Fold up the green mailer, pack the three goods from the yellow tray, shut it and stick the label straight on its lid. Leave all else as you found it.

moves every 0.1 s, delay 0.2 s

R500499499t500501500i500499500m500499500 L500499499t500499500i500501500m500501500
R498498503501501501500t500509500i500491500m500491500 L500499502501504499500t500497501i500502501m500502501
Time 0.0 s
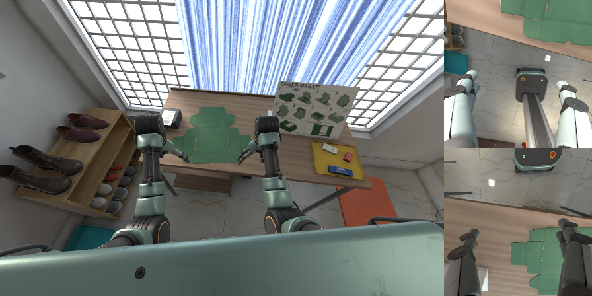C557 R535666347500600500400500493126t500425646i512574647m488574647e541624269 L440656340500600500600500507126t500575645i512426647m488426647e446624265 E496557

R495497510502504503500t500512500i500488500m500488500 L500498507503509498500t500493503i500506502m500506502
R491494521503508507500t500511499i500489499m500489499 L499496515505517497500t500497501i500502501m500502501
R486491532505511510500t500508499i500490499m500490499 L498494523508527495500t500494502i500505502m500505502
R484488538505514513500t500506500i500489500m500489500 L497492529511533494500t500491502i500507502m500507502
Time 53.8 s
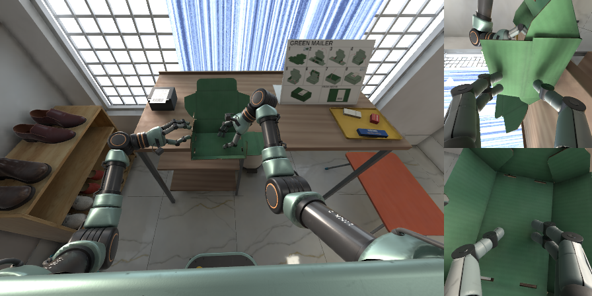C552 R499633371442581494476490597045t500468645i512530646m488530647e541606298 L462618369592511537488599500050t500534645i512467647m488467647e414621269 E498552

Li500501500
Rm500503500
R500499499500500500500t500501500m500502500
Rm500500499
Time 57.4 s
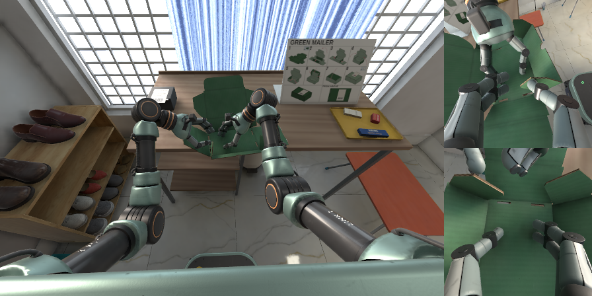C552 R499633370442581493476491597048t500467646i512532646m488532646e541606297 L486618362574566513492528404030t500524645i512477646m488478646e442618281 E498552

R516463517501503508500 L505531511495501503500
R523464519501504510500 L502522505498501502500
R530466519500505511500 L501514502m500499500
R533472516499504510500 L500508500
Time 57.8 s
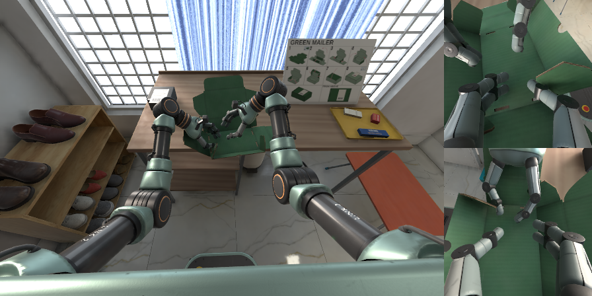C552 R505620376435576495480489597048t500467646i512532646m488532646e546602302 L490633368570572502487515402030t500524645i512477646m488478646e447611290 E498552

R535480514498503510500 Lt500501501
R535491510498503509500 L500508500t500498500i500502499m500501500
R533502504497503508500 Lt500494499i500505499m500504500
R530511499496502507500 Lt500491498i500507498m500506499
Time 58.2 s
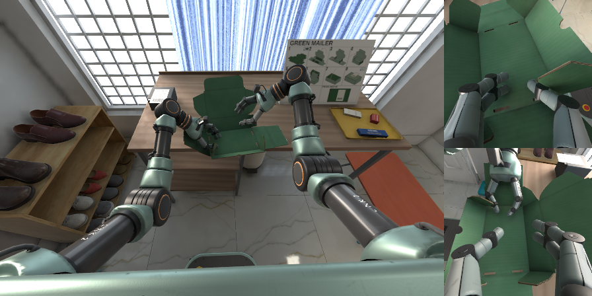C552 R518610383424565498487488598048t500467646i512532646m488532646e559596308 L490633369570572502487515402030t500525645i512477646m488478646e447610291 E498552

R527521495496502506500
R522529491495501505500 Lt500497500i500502500m500503501
R516536487495501504500 Lt500501501i500498501m500500501
R511535488495501503500 Lt500503501i500497501m500499501
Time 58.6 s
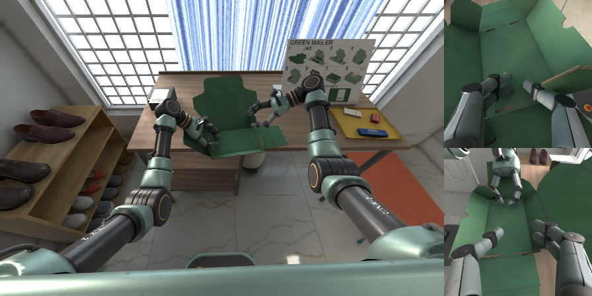C552 R531616382418557497491492599048t500467646i512532646m488532646e569596306 L490634370570572503487517402018t500517643i512483645m488481644e447610291 E498552

R506532489495501502500 Lt500504501i500496501m500499501
R503522492497500501500m500499500 Lt500504501m500498502
R499514494t500494501
Lt500503501i500498500
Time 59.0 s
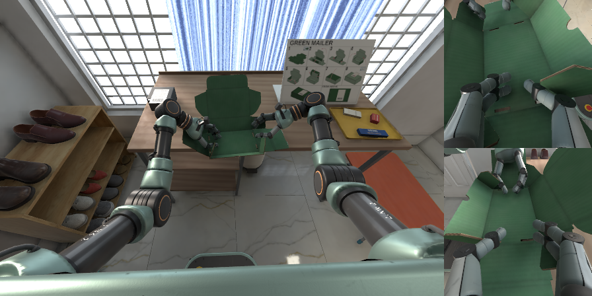C552 R535628378416553495493498600044t500471645i512532646m488533646e573600303 L491634370570572503487517402021t500519644i512480646m488482644e447610291 E498552

R498499500t500496500 Lt500504501m500496502
L498508498
hold
hold
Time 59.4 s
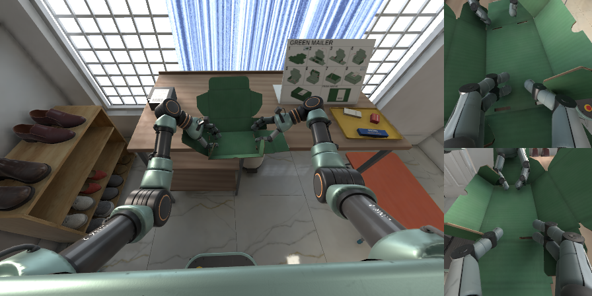C552 R535630377415553495493499600050t500465646i512532646m488532646e573601301 L491634370570572503487517402023t500520644i512478646m488482644e447610291 E498552

Ri500502501m500502501
Rt500485502i500517502m500517502
Rt500461497i500541498m500541498
Rt500445486i500559486m500558486
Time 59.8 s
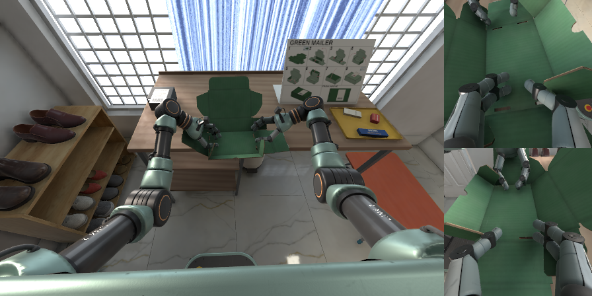C552 R535630377415553495493498600053t500464646i512534647m488534647e573601301 L491634370570572503487517402023t500520644i512478646m488482644e447610291 E498552

Rt500455483i500547484m500546485
Rt500469483i500531483m500532486
Rt500480486m500520487
Rt500488489m500516487
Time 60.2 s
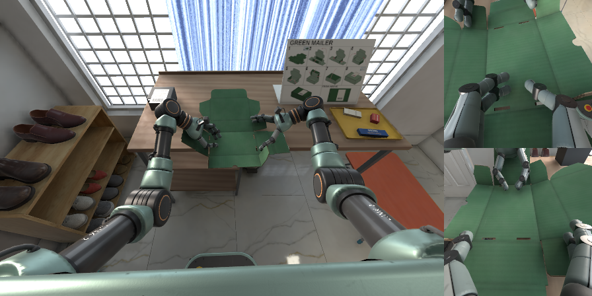C552 R535630377415553495493498600126t500412636i512592636m488588639e573601301 L491634370570571503487516402024t500520644i512478646m488481645e447610291 E498552

Rt500493493m500514488
Rt500497497m500506495
Ri500501499m500501498
Rm500498502
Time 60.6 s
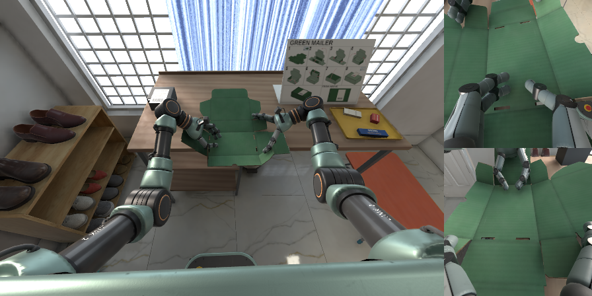C552 R535630377415553495493498600126t500399627i512602629m488604627e573601301 L490634370570571502487516402024t500520644i512478646m488481645e447610291 E498552

R499497500m500498502
R499491500
R500481500m500499501
R500470499
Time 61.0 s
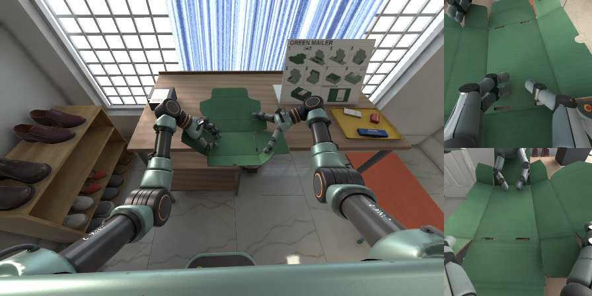C552 R535629377415553495493498600126t500398625i512602628m488604628e573601301 L490634370570571502487516402024t500520644i512478646m488481644e447610291 E498552

R503466496
R509469491
R518479483
R528490473
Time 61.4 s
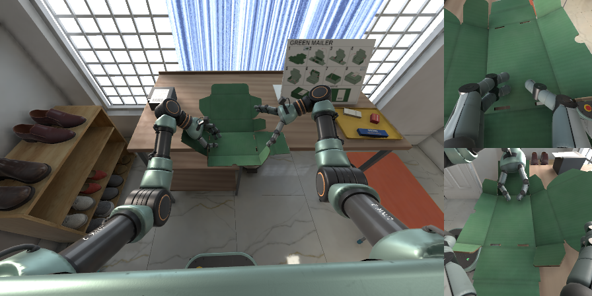C552 R536617376416553495493498600126t500398625i512602628m488603628e575601302 L491634370570571502487516402024t500520644i512478646m488481644e447610291 E498552

R534502467
R534511466
R529520469
R522529474
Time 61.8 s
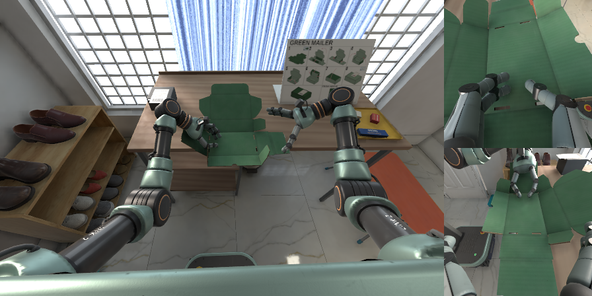C552 R548615364416554495493498600126t500398625i512602628m488603628e586604293 L490634370570572502487516402024t500520644i512478646m488481644e447610291 E498552

R514534480
R508533488
R503529494
R501523498
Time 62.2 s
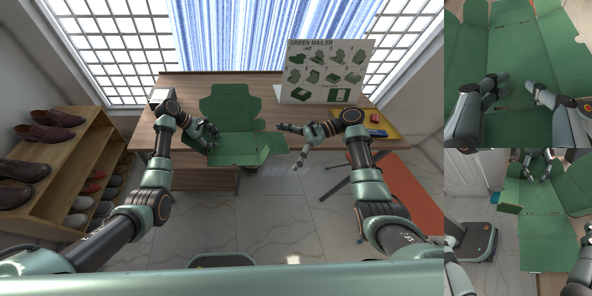C552 R557627354415553495493498600126t500398625i512602628m488603628e595608280 L490634370570572502487516402024t500520644i512478646m488481644e447610291 E498552

R499516500 L498507498
R499509500 L498506499
R499504500 L498504499
L498501500500500500500
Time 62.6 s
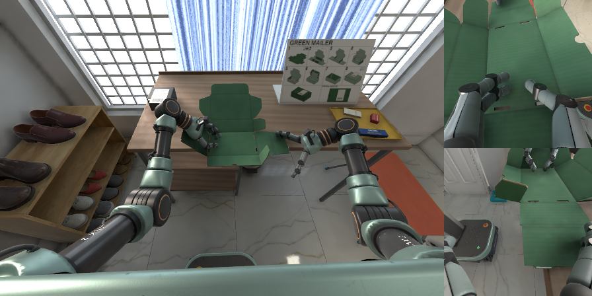C552 R558636353415553495493498600126t500398625i512602628m488603628e594610278 L490634370570572502487516402024t500521644i512478646m488481644e447610291 E498552

R498502500499501500500m500499501 L498498500
R495501499 L498497501
R490501498m500498501 L499497500
R484500498 Lt500502501i500499501m500499501
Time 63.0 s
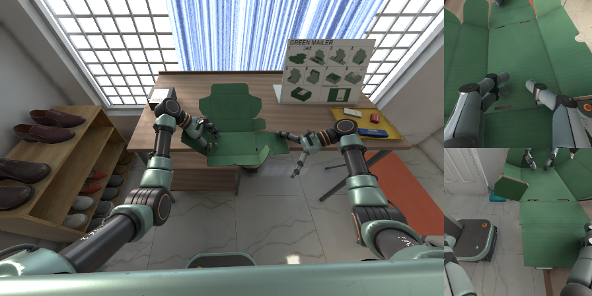C552 R557636353415553496493497600126t500398625i512602628m488604628e594611277 L490633370570572502487516402027t500522645i512478646m488479646e447610291 E498552

R480500498
R481501498m500497501 Lt500501500
R488501498m500498501
hold
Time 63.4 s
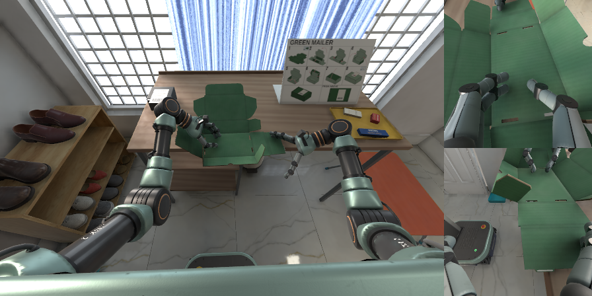C552 R551636353415553496494497600126t500398625i512602628m488602629e592613276 L490633370570572502487516402030t500524646i512477647m488477647e447610291 E498552

Rm500501499
R500499499500500500500m500501499
Rm500501499
Rm500502498
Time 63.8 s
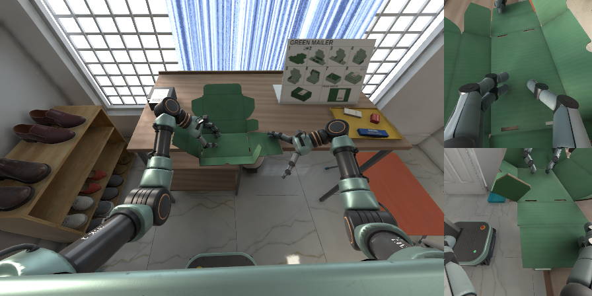C552 R550636353415553497494496600126t500398625i512602628m488600630e591614276 L490633370570572502487516402030t500524645i512477647m488477647e447610291 E498552

hold
R499499499m500503498
Rm500503497
Rm500503497 L500498498
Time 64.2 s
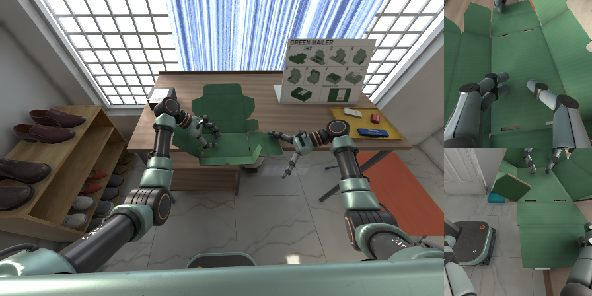C552 R550636353415553497494496600126t500398625i512602628m488600630e591614276 L490633370570572502487516402030t500524645i512477647m488477647e447610291 E498552

Rm500502498 L501497497
Rm500503497
hold
Rm500504497 L499499499
